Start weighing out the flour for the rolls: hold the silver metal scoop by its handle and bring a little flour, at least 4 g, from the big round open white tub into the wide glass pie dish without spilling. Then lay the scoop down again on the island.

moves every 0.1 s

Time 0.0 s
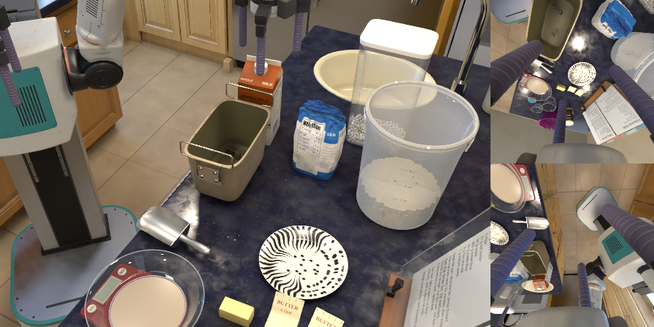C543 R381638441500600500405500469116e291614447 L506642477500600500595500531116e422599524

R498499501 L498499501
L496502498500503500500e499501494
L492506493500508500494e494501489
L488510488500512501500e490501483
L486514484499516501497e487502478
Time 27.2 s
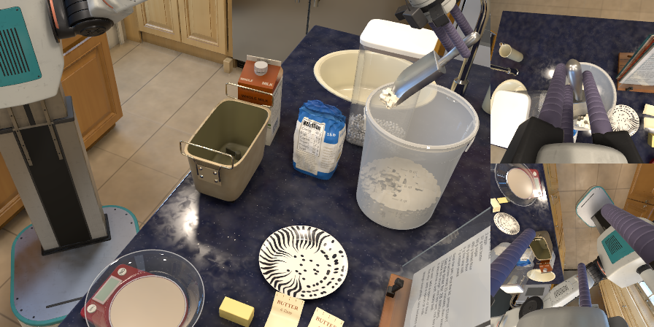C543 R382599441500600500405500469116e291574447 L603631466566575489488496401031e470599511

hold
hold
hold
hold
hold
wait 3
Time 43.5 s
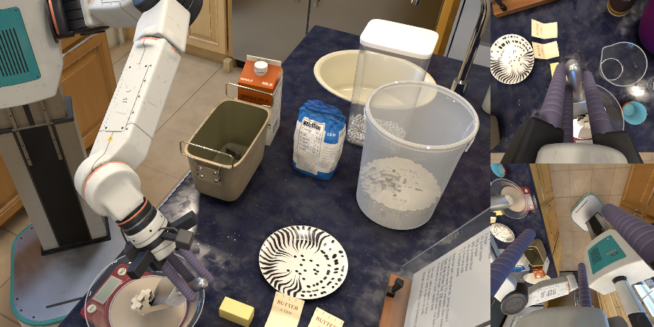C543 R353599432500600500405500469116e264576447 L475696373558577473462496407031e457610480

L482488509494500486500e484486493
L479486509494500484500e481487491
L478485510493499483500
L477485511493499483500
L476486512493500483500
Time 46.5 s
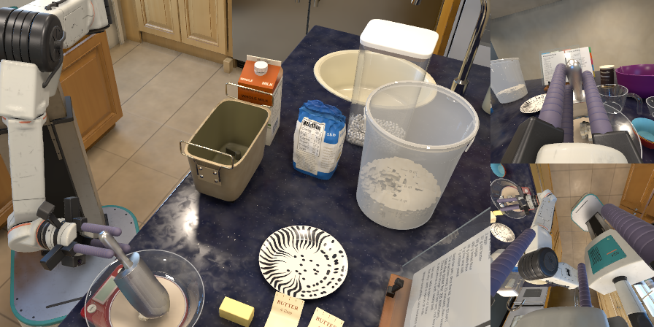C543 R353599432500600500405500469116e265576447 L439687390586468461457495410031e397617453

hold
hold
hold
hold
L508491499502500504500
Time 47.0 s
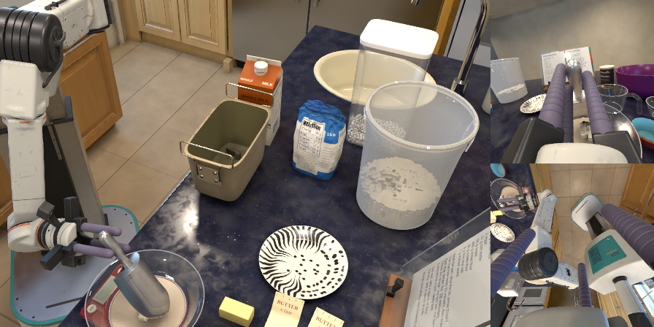C543 R353599432500600500405500469116e265576447 L439687390586468461457495410031e397617453

L515483496504500509500
L523477495505500513500e543466519
L526476496507500516500e536461525
L525478499508500517500e534461529
L522482502508499518500e540469530
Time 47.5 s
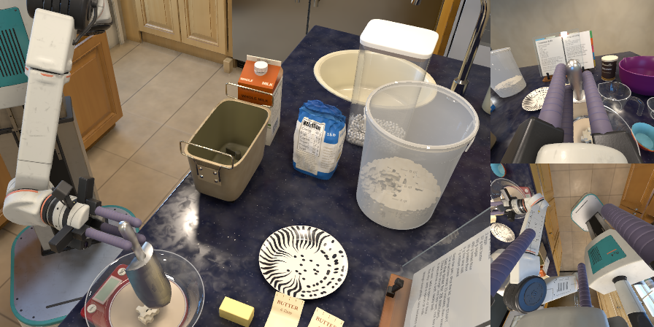C543 R353599432500600500405500469116e265576447 L450677387591495459459495409031e416598464

L521486504508499518500e546478531
L522488505507499517500e546485531
L522491506507499517500e544491531
L521493507508499517500e541495530
L520495508508498517500e538500529
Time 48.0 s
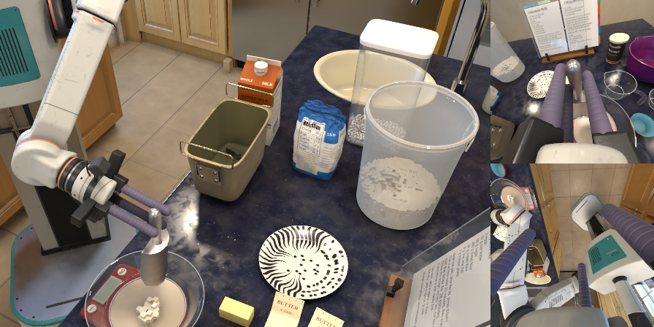C543 R353599432500600500405500469116e265576447 L462671389587532464463496407031e440589482

L519498508507498518500
L519504510508498518500
L518509514508499517500
L516516518508499517500
L515522521508499517500e529517518
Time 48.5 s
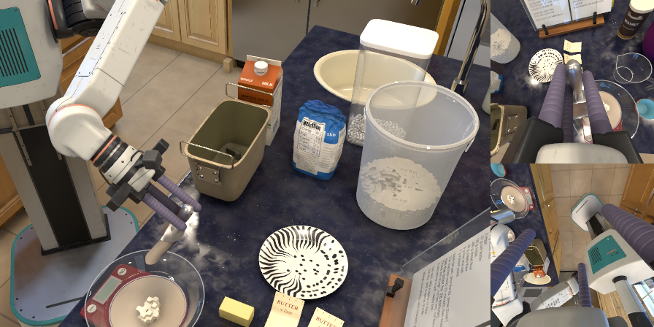C543 R353599432500600500405500469116e265576447 L473676396572564474467499406031e458593497

L514526523509498517500e528520516
L513529524509498517500e525521515
L511531525509498517500e522522514
L509532526508499517500
L507533527508499517500
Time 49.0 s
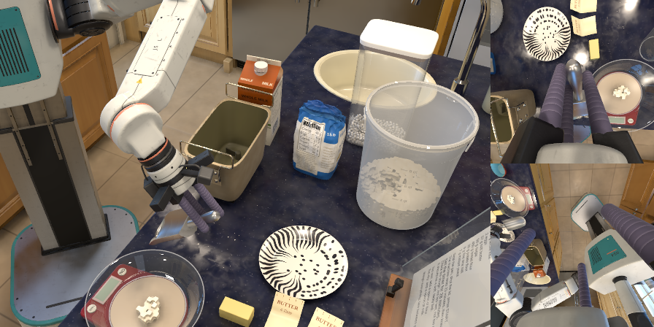C543 R353599432500600500405500469116e265576447 L479691407550585487469504405031e472604507

L506535528509498517500
L504536527509498517500e515525507
L503537525509499517500e514527505
L503538519508499516500e510526498
L503540512507499515500e506526491
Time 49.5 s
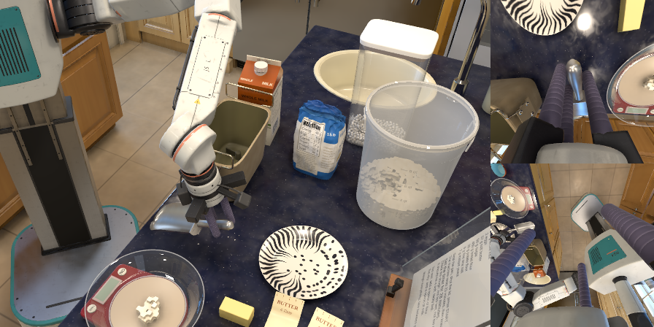C543 R353598432500600500405500469116e265576447 L483714422517598505469510405031e480617511

L502540506506500514500e503527485
L501539502505500513500
L500534500503500510500
L500528501502500506500
L499518501501500503500
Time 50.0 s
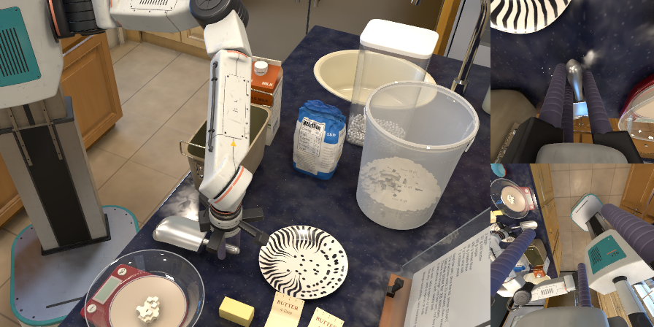C543 R353599432500600500405500469116e264576447 L485735423496599514467512406031e480629503

L499510501
L499503501
L499500501500500500500
hold
hold
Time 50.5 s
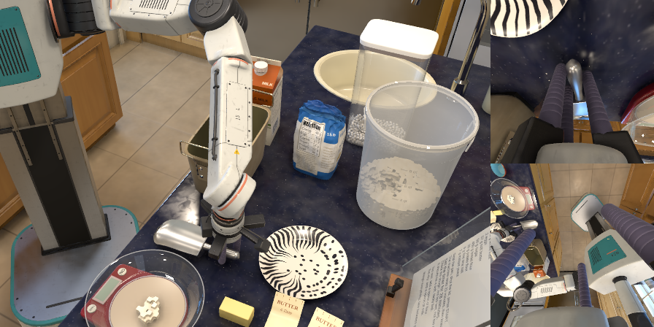C543 R353599432500600500405500469116e264576447 L485738423494599515467512407031e480631502

L498499500500500499513
L497499500500500499518
hold
L499497501
L500491500499500500500
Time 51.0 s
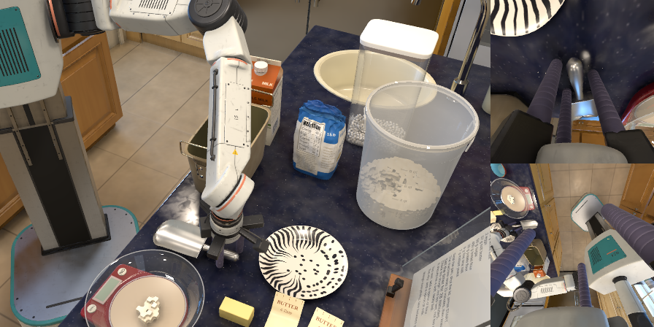C543 R353599432500600500405500469116e265576447 L484737423495599515467512407049e480631502

L500483499499500500504
L499472497500500500500
L499463494500500500517e497489499
L497458492e496488498
L495457493501500500528e494486496
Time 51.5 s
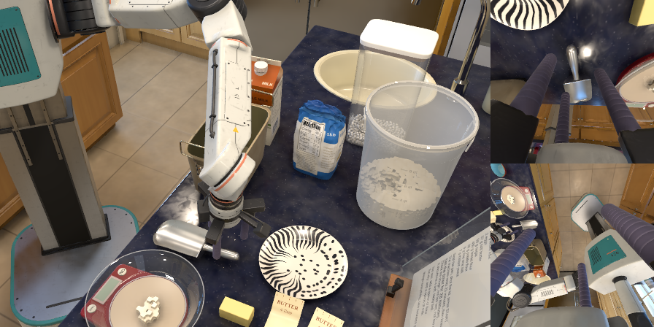C543 R353599432500600500405500469116e265576447 L484720420495599514467511406076e479625504

L494456493e493485495
L493457493500500500529
L493463494
L495471496
L497484499
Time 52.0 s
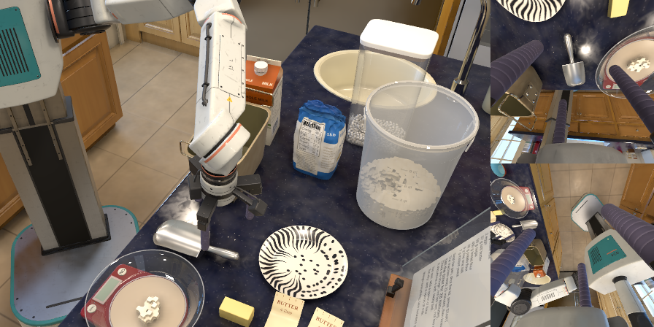C543 R353599432500600500405500469116e265576447 L481701416495599514467511406116e476616504

L498494500
hold
hold
hold
hold
L497499501
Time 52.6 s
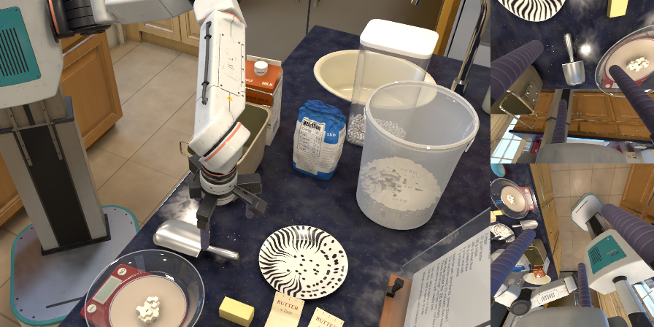C543 R353599432500600500405500469116e265576447 L481700416495599514467512406116e476616503

L496498500
hold
hold
hold
hold
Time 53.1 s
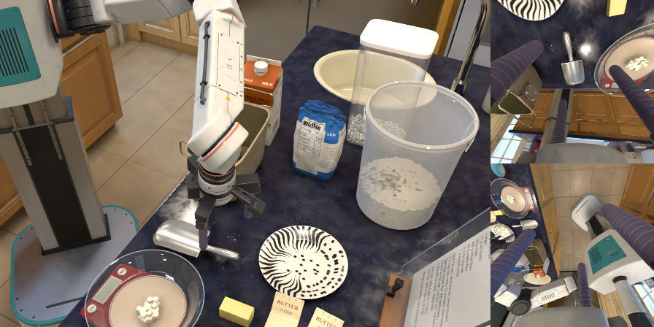C543 R353599432500600500405500469116e265576447 L481700416495599514467512406116e476616503

hold
hold
hold
hold
hold
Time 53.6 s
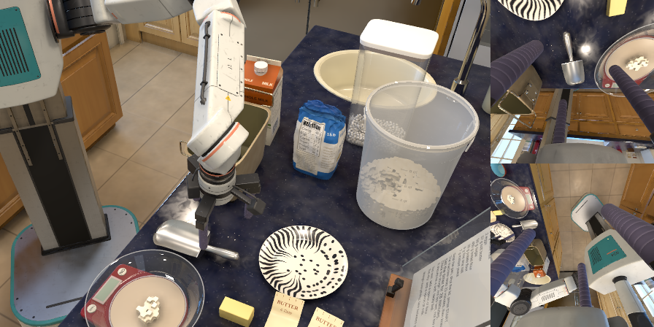C543 R353599432500600500405500469116e265576447 L481700416495599514467512406116e476616503

done
